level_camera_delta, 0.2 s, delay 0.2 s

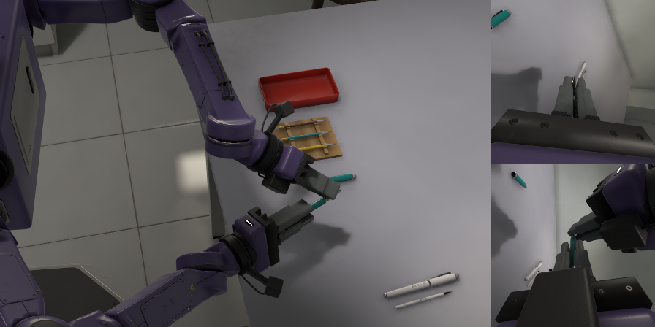R 90 1087 850, 80 0 60, -10 -98 14, 10. L 134 1077 893, 79 61 -5, 46 -64 -62, 9. Camera 1983, 0 75 66, 100 1 0

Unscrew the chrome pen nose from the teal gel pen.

R500500500399500424490 L499499501500499500491
